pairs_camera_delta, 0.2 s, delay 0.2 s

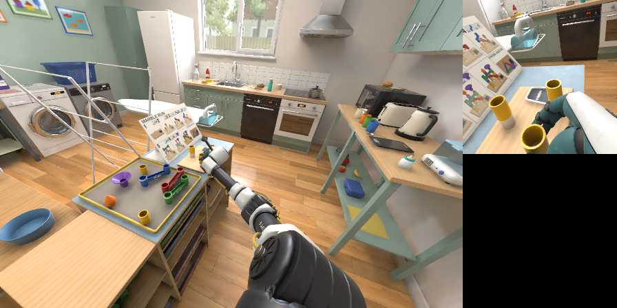R -168 16 905, -73 37 58, 37 -50 78, 30, tips 15 23 124, 24 68 125, 6 68 125, -10 42 56, -22 42 51. Base. Head -57 31. Camera 1419, 6 -83 -56

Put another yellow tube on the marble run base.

position x=+0 y=+9 z=+5 grip=-15 thumb thumb_x=+1 thumb_y=+14 thumb_z=-4 index index_x=-1 index_y=-8 index_z=-2 middle middle_x=+0 middle_y=-7 middle_z=-2 ring ring_x=+0 ring_y=+0 ring_z=+0 little little_x=+1 little_y=-1 little_z=+1 | base forward=+0 left=+0 turn_left=+0.0
